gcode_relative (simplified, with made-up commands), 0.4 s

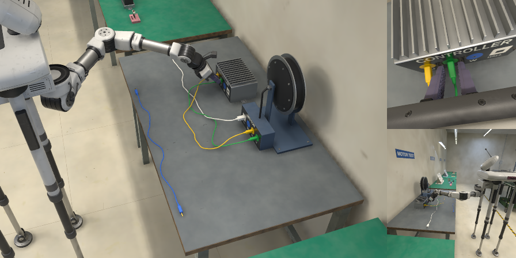R 947 46 58, 65 -5 -76, -8 -100 0, 24. Base. Camera 249 -1372 1222, 27 67 -69, 92 -38 -1

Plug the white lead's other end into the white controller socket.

G91 G1 X-21.8 Y20.5 Z23.9 A0.0 B0.0 C4.9 S23.6
